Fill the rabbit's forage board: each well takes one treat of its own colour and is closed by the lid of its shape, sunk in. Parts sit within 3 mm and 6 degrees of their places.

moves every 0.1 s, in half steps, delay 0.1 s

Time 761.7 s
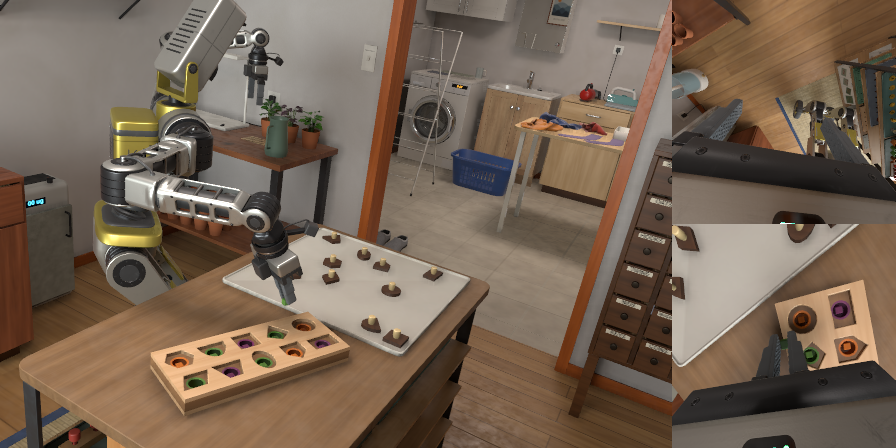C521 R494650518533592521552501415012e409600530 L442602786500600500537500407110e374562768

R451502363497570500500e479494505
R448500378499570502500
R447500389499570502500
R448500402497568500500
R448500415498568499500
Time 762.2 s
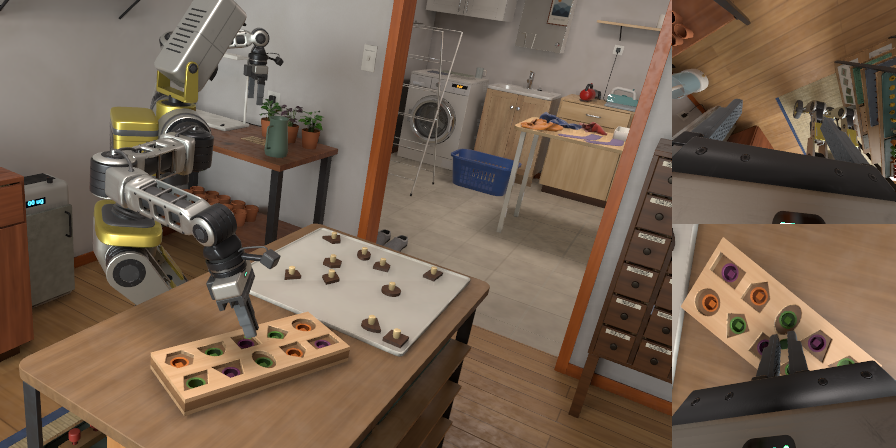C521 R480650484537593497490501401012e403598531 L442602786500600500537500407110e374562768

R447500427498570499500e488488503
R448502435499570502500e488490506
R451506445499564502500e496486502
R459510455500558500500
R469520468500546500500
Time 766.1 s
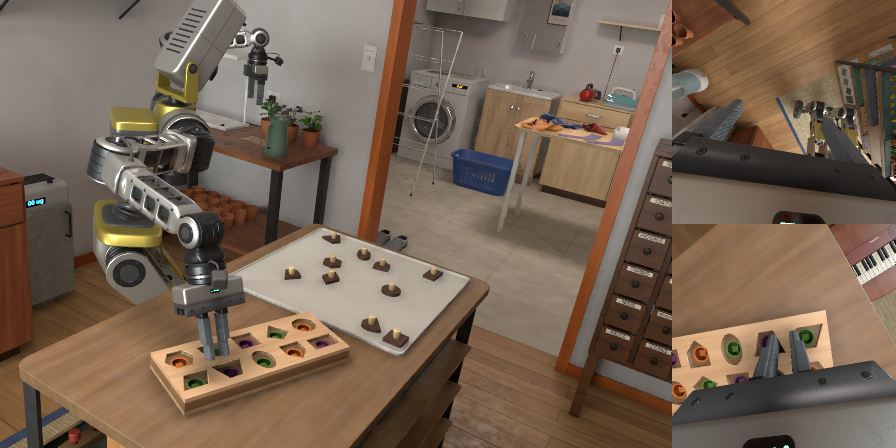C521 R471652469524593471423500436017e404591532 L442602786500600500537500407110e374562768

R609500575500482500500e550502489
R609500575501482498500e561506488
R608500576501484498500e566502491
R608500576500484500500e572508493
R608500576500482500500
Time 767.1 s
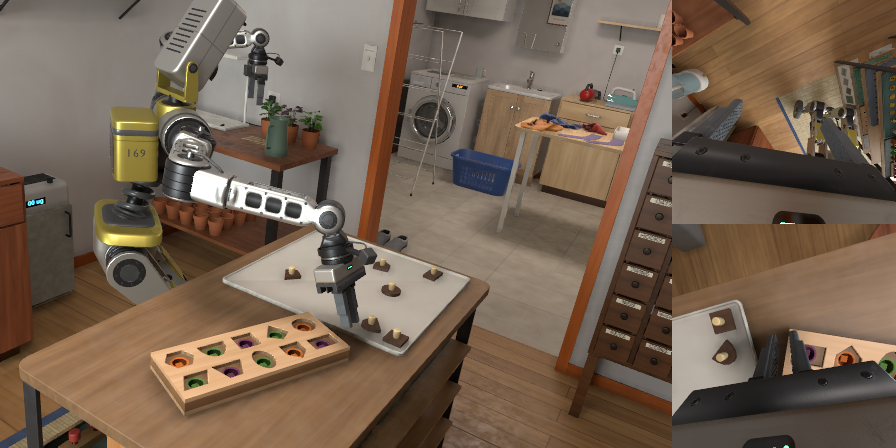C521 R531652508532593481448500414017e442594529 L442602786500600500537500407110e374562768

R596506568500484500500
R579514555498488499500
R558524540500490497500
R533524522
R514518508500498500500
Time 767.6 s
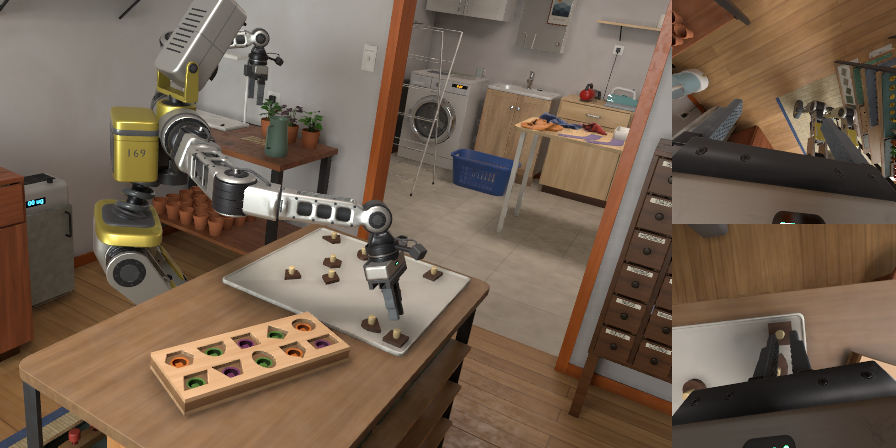C521 R554655524534593485460500408017e463602537 L442602786500600500537500407110e374562768

R503510502
hold
hold
hold
R500510500500500500513
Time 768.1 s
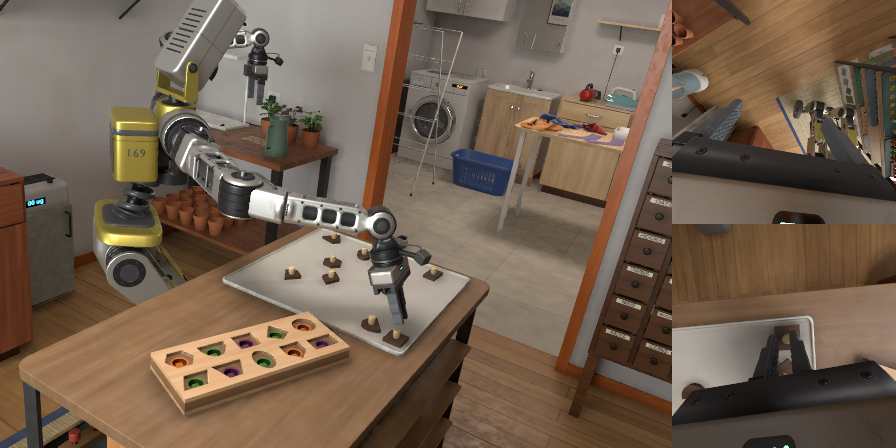C521 R556657525534593485461500408017e465603538 L442602786500600500537500407110e374562768

R500522500
R500532500
R500534500
R500528500
R500518500
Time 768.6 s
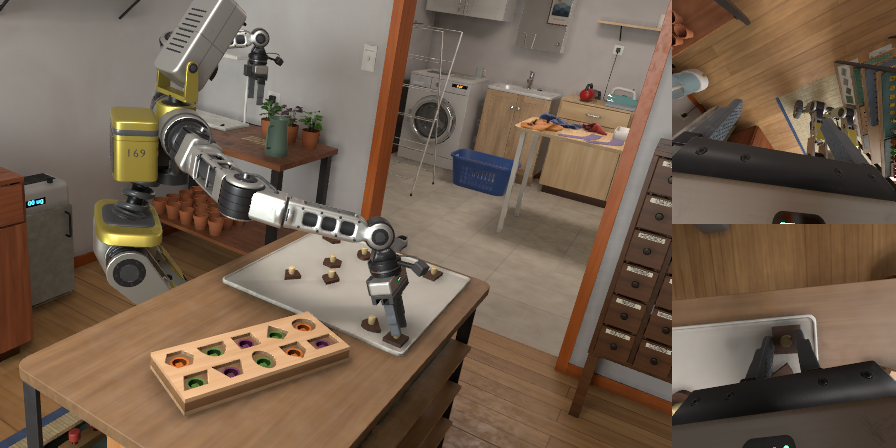C521 R556664525534593486461500408030e466604538 L442602786500600500537500407110e374562768

hold
hold
hold
R501500498500500500470
hold
R500500500
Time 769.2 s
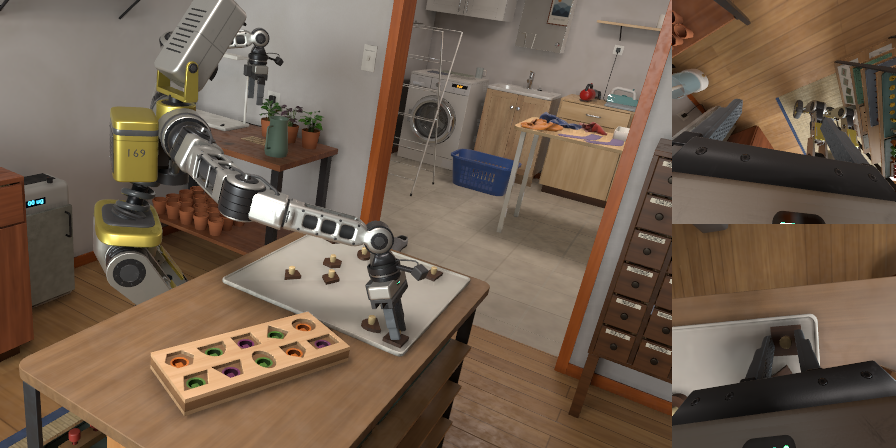C521 R556666525534593485461500408025e466604539 L442602786500600500537500407110e374562768

hold
hold
hold
R500482500
R498460499
R496442499
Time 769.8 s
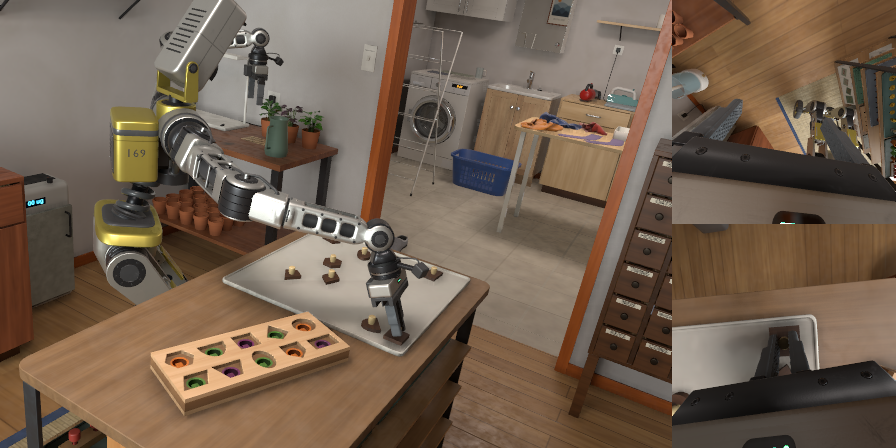C521 R556663525534593485461500408014e466604539 L442602786500600500537500407110e374562768

R490436497500496500500
R467446488500484500500
R439460475500472500500
R409478466500460500500e403474456
R390492461500450500500
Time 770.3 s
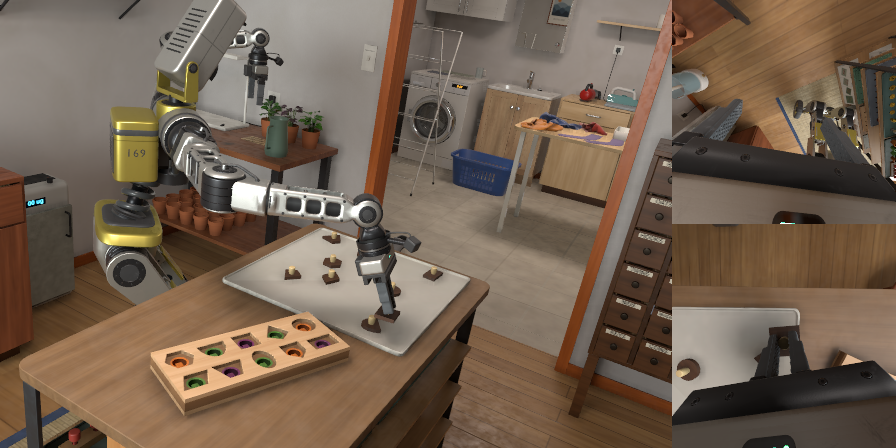C521 R546649522537593490475499403014e457599534 L442602786500600500537500407110e374562768

R380500457502446501500
R379500456502446501500
R379502456502446501500e400496491
R377502458502446501500e411510497
R377502458502446501500e419512503
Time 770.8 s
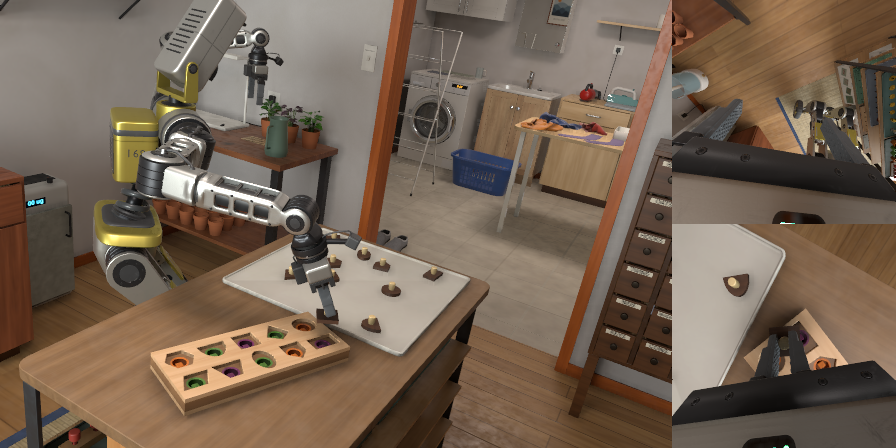C521 R514649511537593508524499403014e427594528 L442602786500600500537500407110e374562768

R379502456500448500500e432512505
R386506459500450500500e446514505
R398512463500454503500
R421520472500466503500
R447526481500478500500
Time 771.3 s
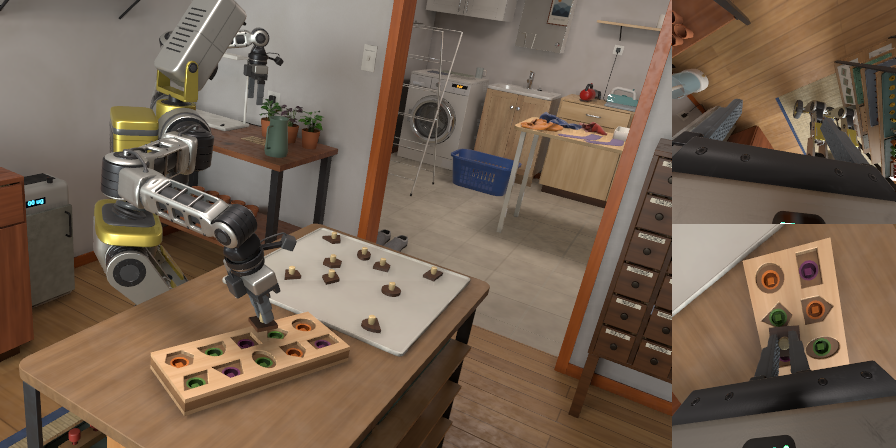C521 R484651501529593524564500423014e410597530 L442602786500600500537500407110e374562769

R473522490500488500500
R491514496
hold
hold
hold
hold
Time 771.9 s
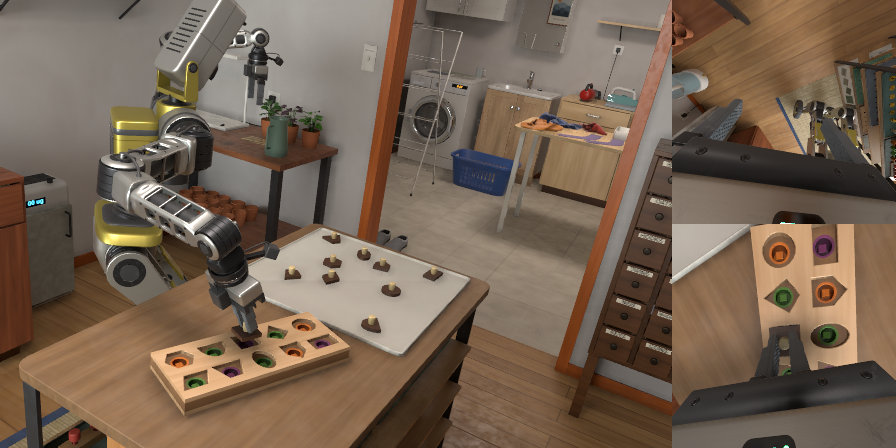C521 R478655499527593526569500428014e407598530 L442602786500600500537500407110e374562769

hold
R500504500
R502510501
R502514501
R500516500
R500516500
R500516500
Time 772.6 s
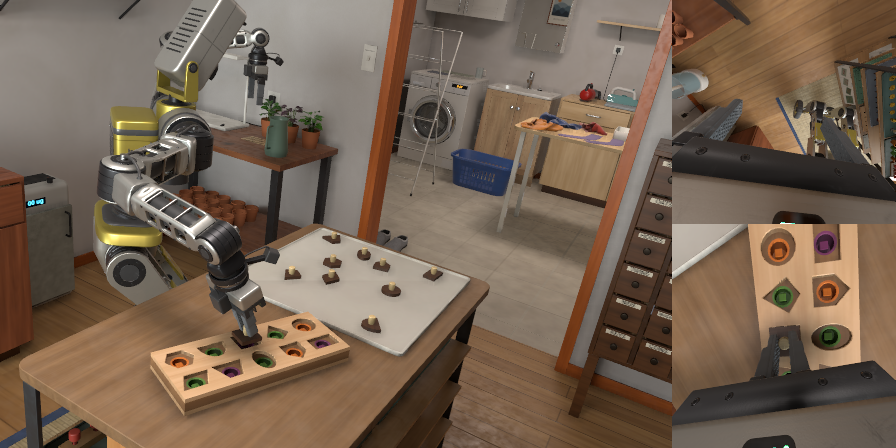C521 R479658500527593526569500428014e408599530 L442602786500600500537500407110e374562769

R500512500
R500512500
hold
R500510500
hold
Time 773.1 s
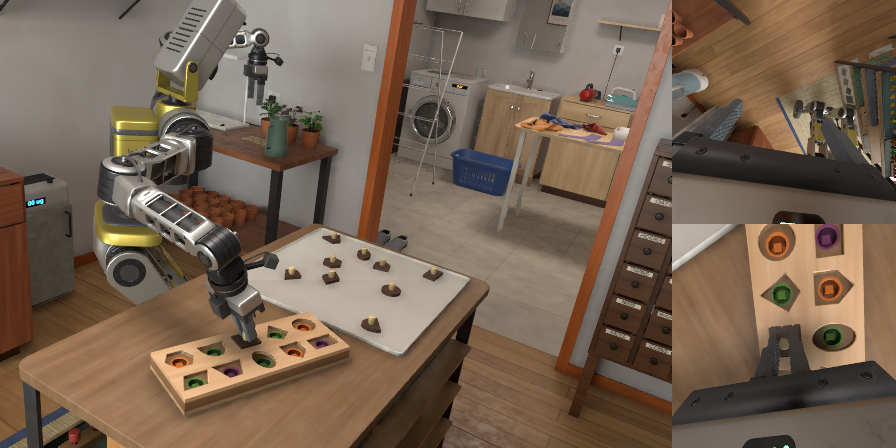C521 R479660499527593526569500428014e408600530 L442602786500600500537500407110e374562769

hold
R500500500500500500516
hold
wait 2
R500498500
R500486500
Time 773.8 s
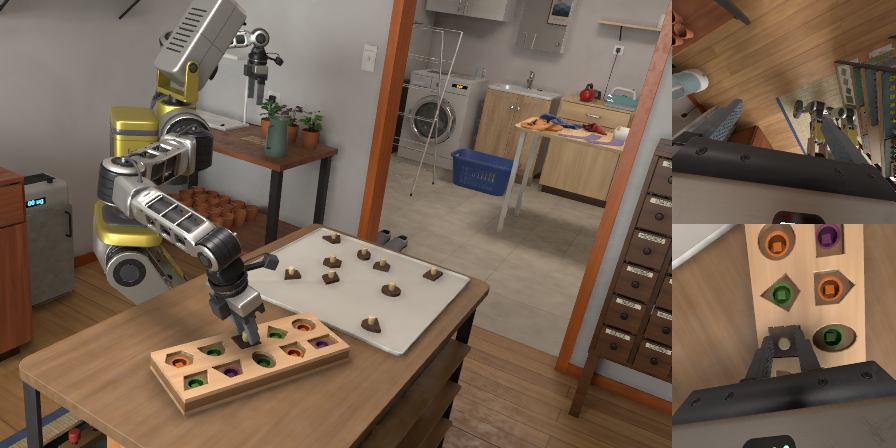C521 R479660499527593526569500428030e408600530 L442602786500600500537500407110e374562769

R500472500
R500464503
R501466508
R505476531500498500500e484496505
R510488557500494500500
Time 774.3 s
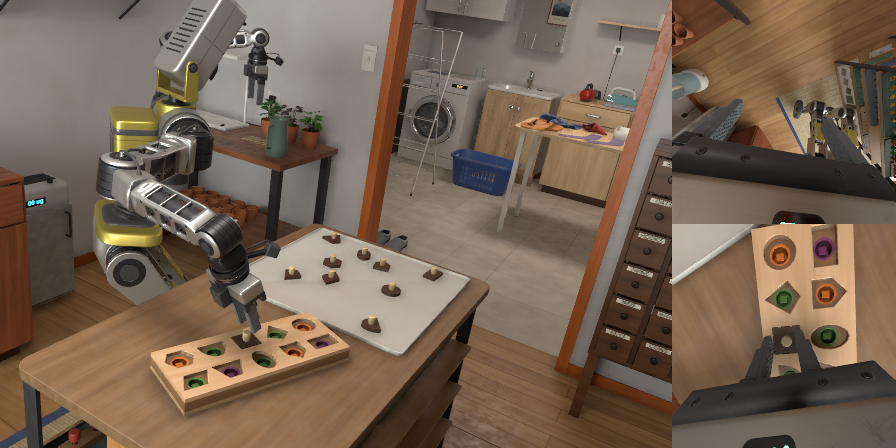C521 R479653500527593526569500428030e407597530 L442602786500600500537500407110e374562769

R515496588500492500500
R519498610500490500500
R519500620500490500500e484494505
R519500623500490500500e490498503
R519500623503490500500e503496500
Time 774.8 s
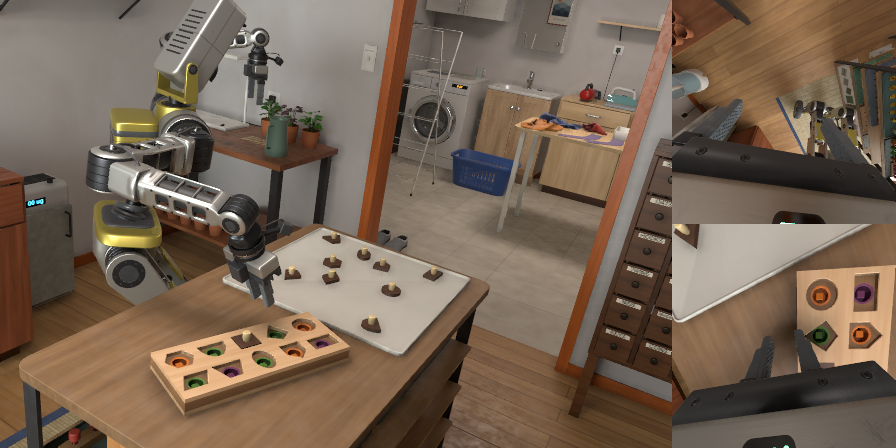C521 R483652524525593527575499433030e401596532 L442602786500600500537500407110e374562768

R520502621503490500500e518494496
R522500623500490500500e523494492
R519500623500490500500e537496490
R519500623502488501500e549494487
R520500621503488500500e564496487
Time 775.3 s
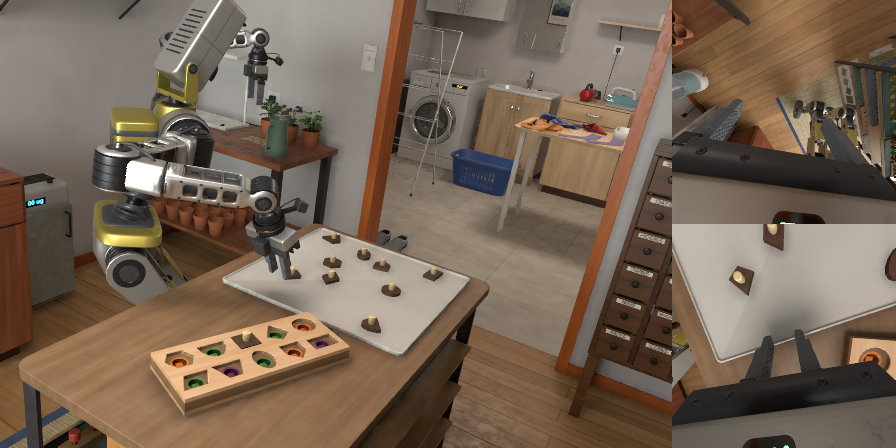C521 R489652557522593529580499440030e406594531 L442602786500600500537500407110e374562768

R519506610501490498500e571502490
R516514596500492500500e571508490
R511520573500494500500
R507524548
R502520524
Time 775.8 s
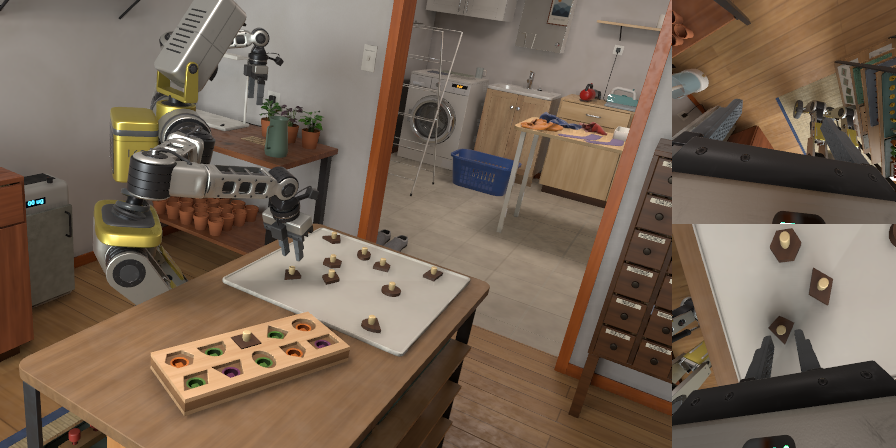C521 R495655585520593531585500448030e424594528 L442602786500600500537500407110e374562768

R501514508
R500506500
hold
hold
hold
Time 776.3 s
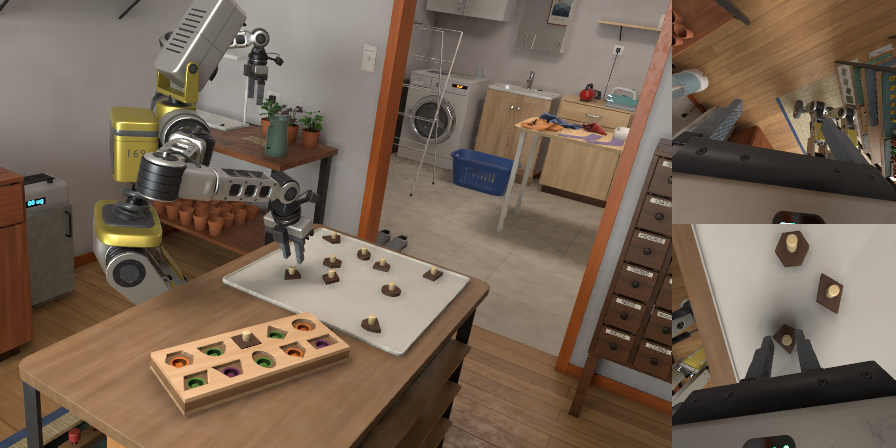C521 R495658588520593531585500448030e427594528 L442602786500600500537500407110e374562768

R501510498
R501522498
R500532500500498500500
R500534500
R500526500
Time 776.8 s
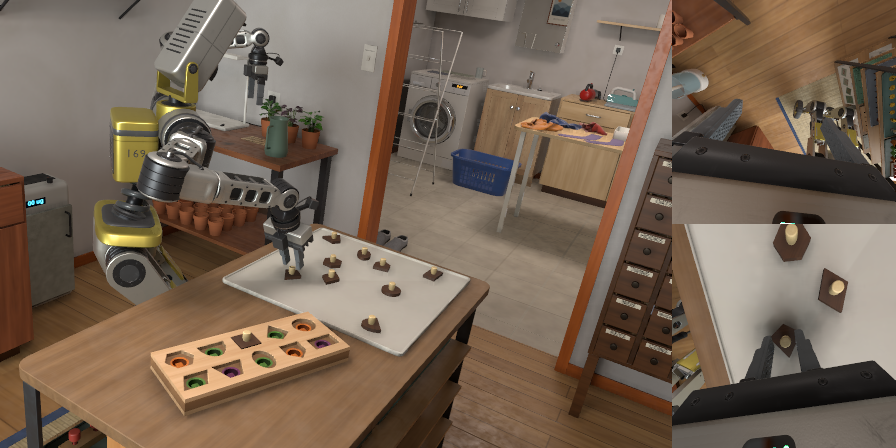C521 R495663588519593532586500448030e429594528 L442602786500600500537500407110e374562768

R500516500
hold
R500502500
hold
hold
R500500500502500501470
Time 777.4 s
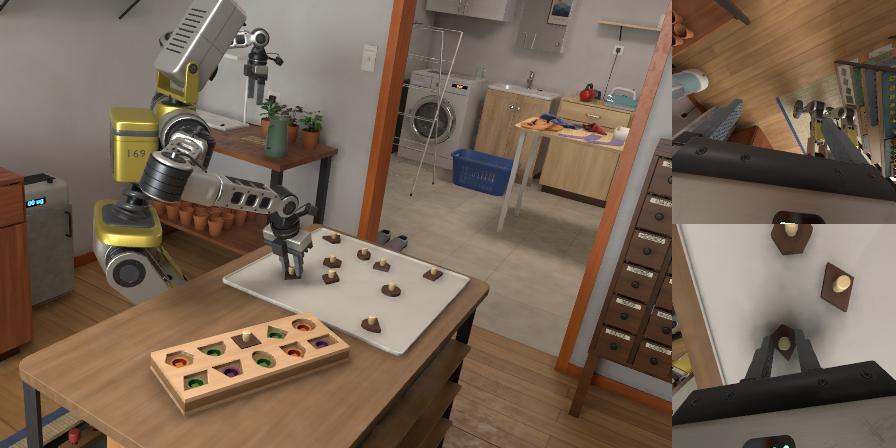C521 R495666588520593532586499448030e430594528 L442602786500600500537500407110e374562768

hold
hold
hold
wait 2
R500482500
R500462500
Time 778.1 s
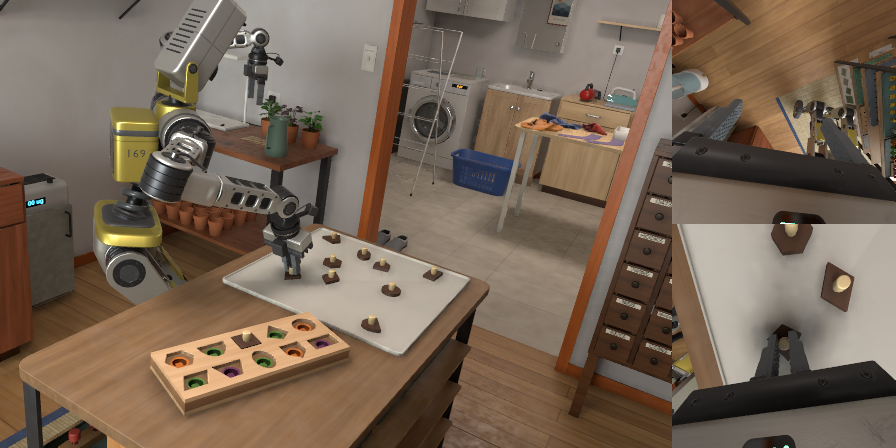C521 R495666588519593532586500448014e430594528 L442602786500600500537500407110e374562768

R500444497500502500500
R500438490500508500500e476504500
R500446466500524500500e456502500
R502460437500544500500e439496502
R502478405500566500500e427490509
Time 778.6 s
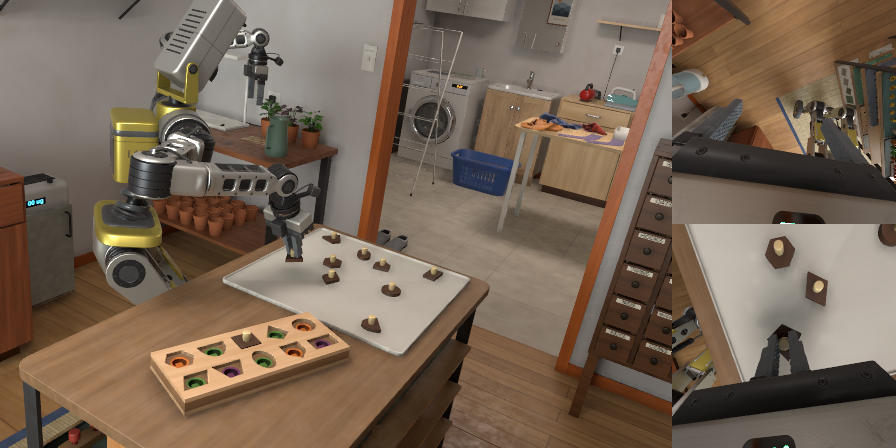C521 R495652582523593529578500438014e423594528 L442602786500600500537500407110e374563768

R503492384500580500500e426484513
R502500375500586500500e437482516
R502500372500588500500e451488513
R500500371500588500500e465488511
R497500372497588500500e480486507
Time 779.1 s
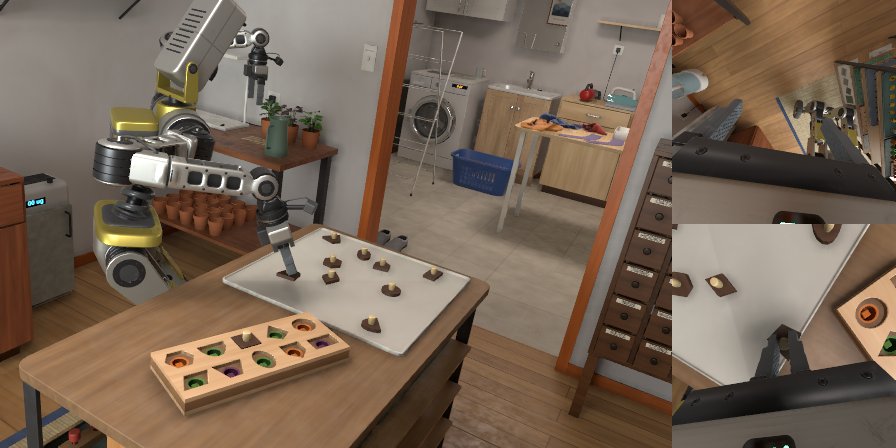C521 R495649550537593506513501401014e405591531 L442602786500600500537500407110e374562768

R496502370497588500500
R496502373500588500500
R495506382500582500500
R494510396499572502500e525498493
R497518423499554502500
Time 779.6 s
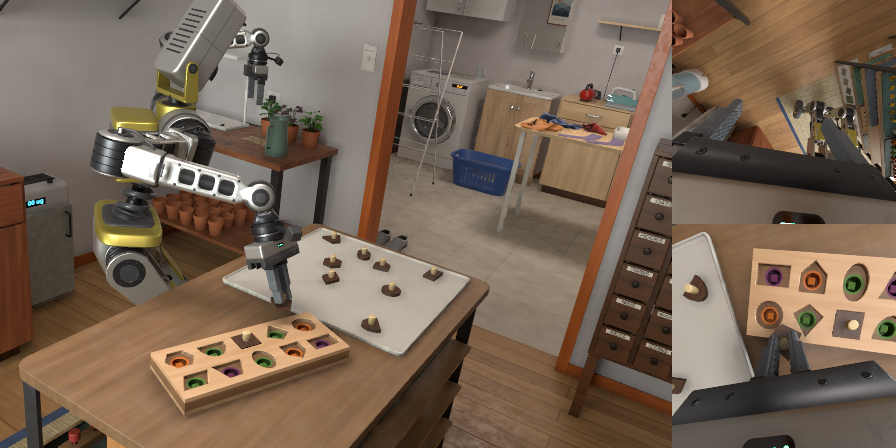C521 R493650517530593478439501421014e405587532 L442602786500600500537500407110e374562768

R499524450498536499500
R499522474498518499500
R499514492
hold
R500502503
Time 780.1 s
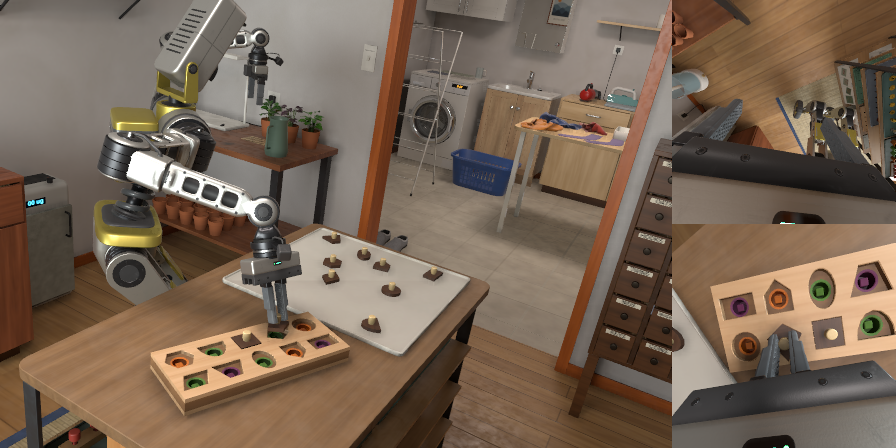C521 R492655507524593471422500437014e409588531 L442602786500600500537500407110e374562768

hold
hold
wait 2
R500504500
R500508500
R500512500
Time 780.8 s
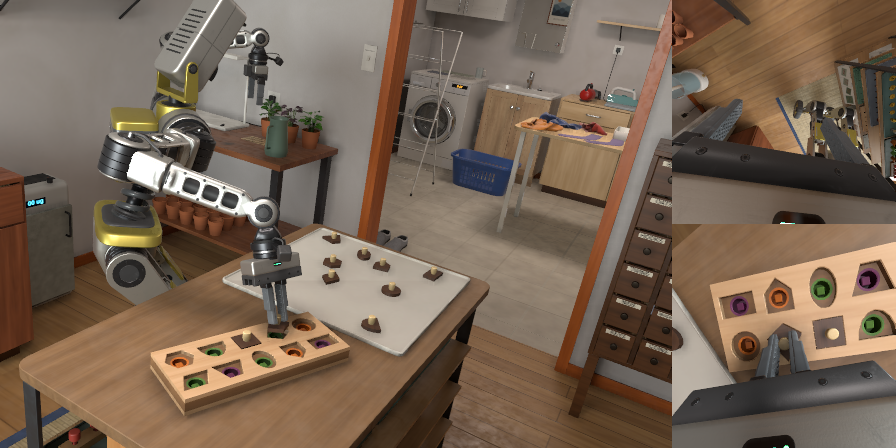C521 R492656508524593471422500437014e409588531 L442602786500600500537500407110e374562768

R500516500
R500518500
R500516500
R501512498
R500508500
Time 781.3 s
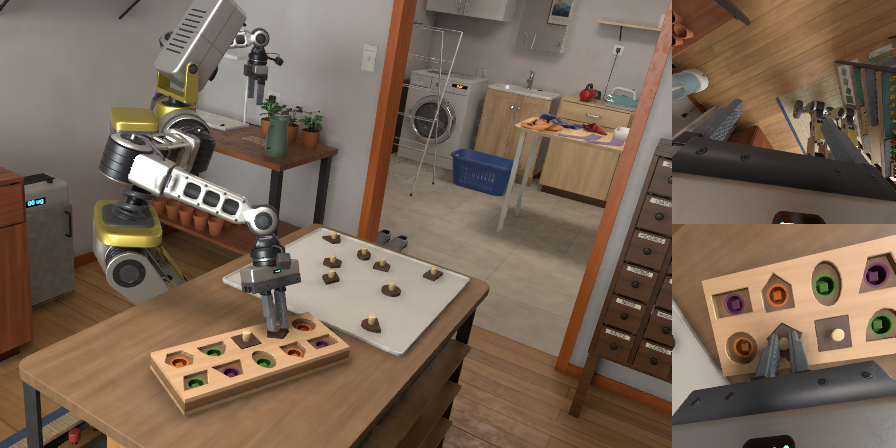C521 R492660508524593471422500437014e410588531 L442602786500600500537500407110e374562768

hold
hold
hold
R500502500502500501516
hold
hold
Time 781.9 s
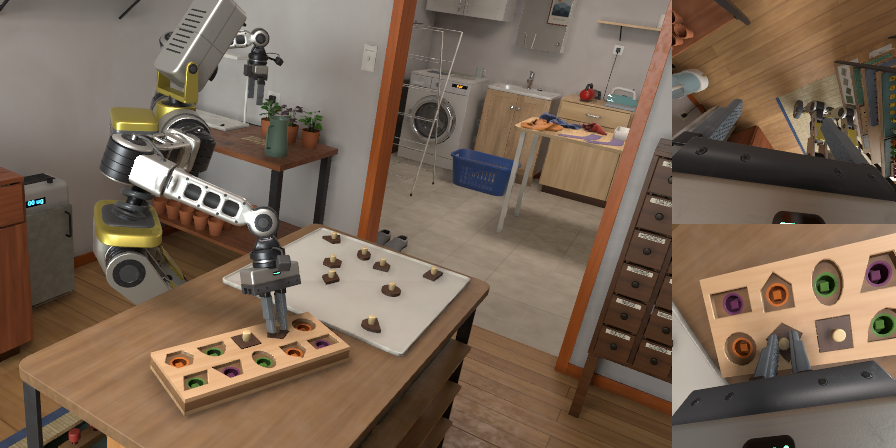C521 R492661508524593471422500437030e410589531 L442602786500600500537500407110e374562768

hold
R500490500
R500474500
R502464501e492500501
R505462504
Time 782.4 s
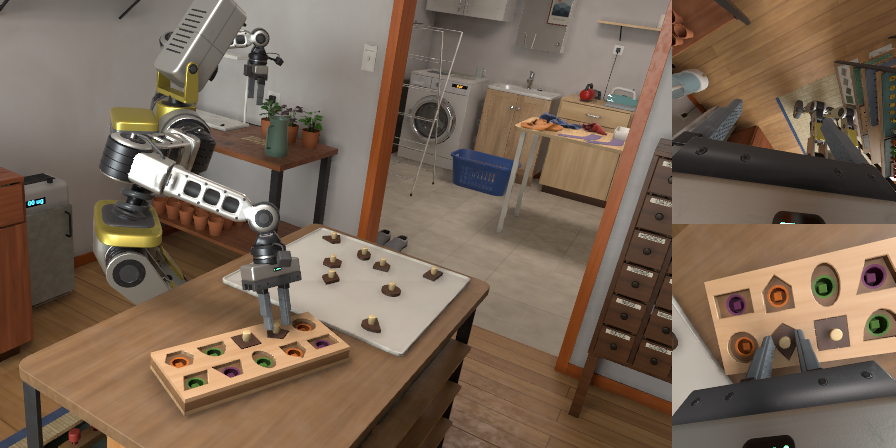C521 R492657508524593471422500437030e410588531 L442602786500600500537500407110e374562768

R517470517500496500500
R535484540500492500500
R558494567500486500500
R576500585500482500500
R584502596500480500500e583520491
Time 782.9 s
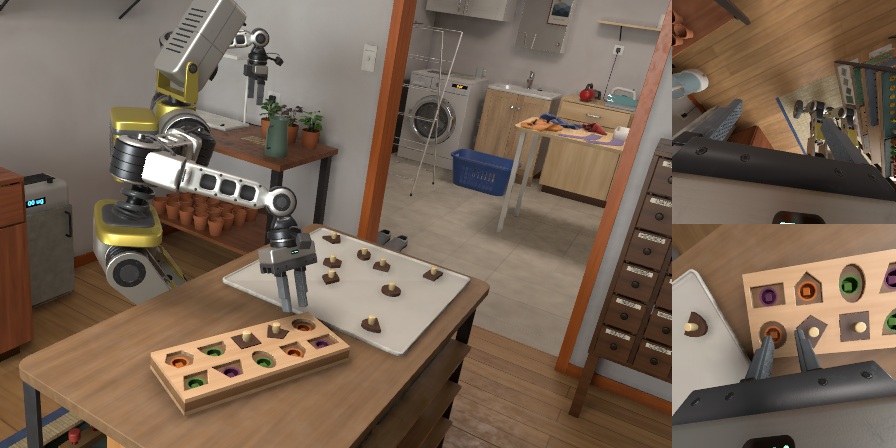C521 R502652518526593473427500431030e415588530 L442602786500600500537500407110e374562768

R586500600500480500500e594524497
R588498599500480500500e599526503
R588500599500480500500e603528511
R586500600498480499500e600530519
R586500600500480497500e602532527
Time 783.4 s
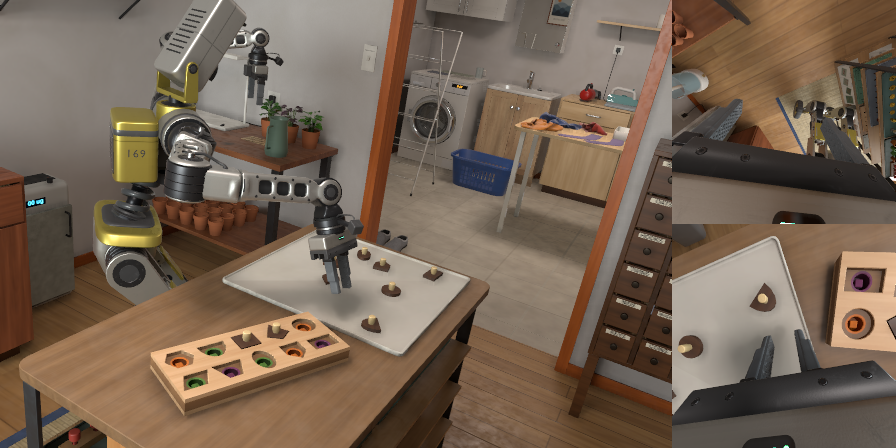C521 R526652544530593478442500419030e440594529 L442602786500600500537500407110e374562768

R586500600500480500500
R587500598500480500500
R584504596500480500500
R577508588501482498500
R563514573501486498500
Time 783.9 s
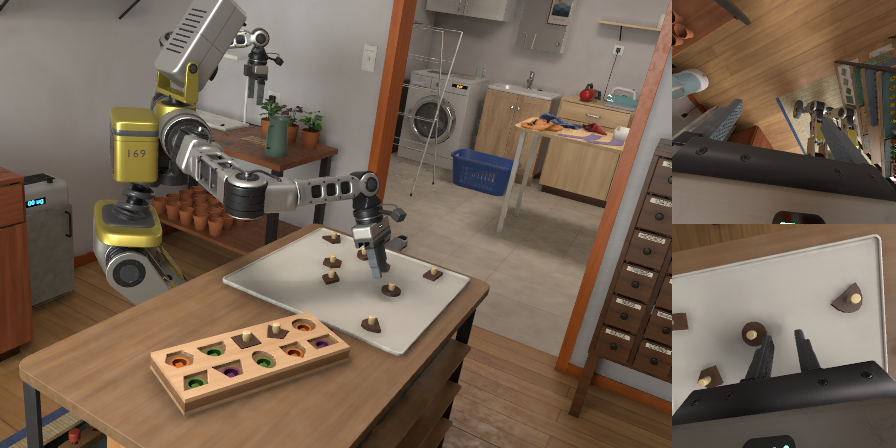C521 R550653570533593484458500409030e468603540 L442602786500600500537500407110e374562768

R545522553500488497500
R526524532
R511518513500498500500
R503510502
hold
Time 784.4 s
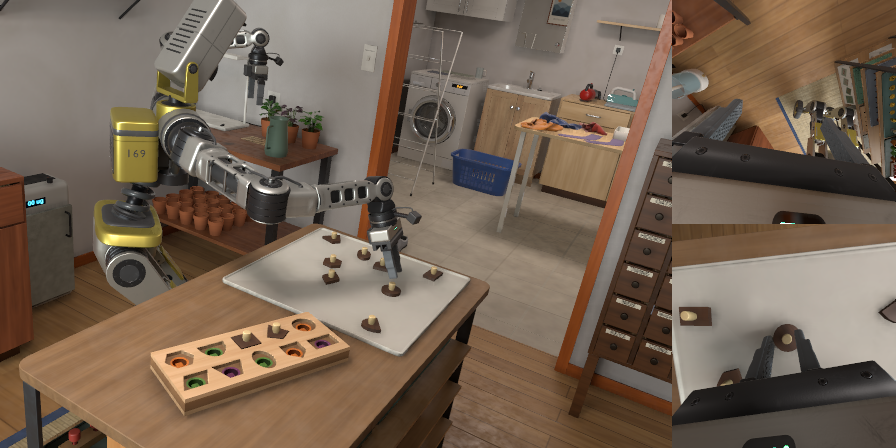C521 R559657580535593486464500407030e479607549 L442602786500600500537500407110e374562768

hold
hold
R500510500
R501522498
R500532497
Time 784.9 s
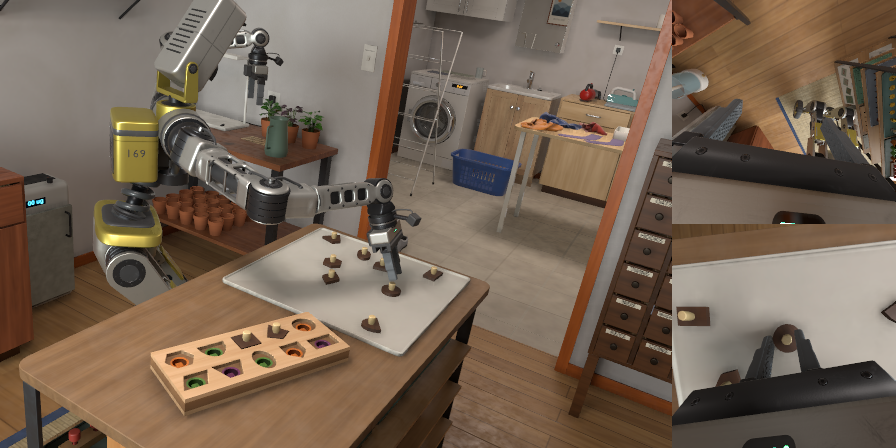C521 R559659580535593486464500407030e479608549 L442602786500600500537500407110e374562768

R500534500
R500528500
R500518500
hold
hold
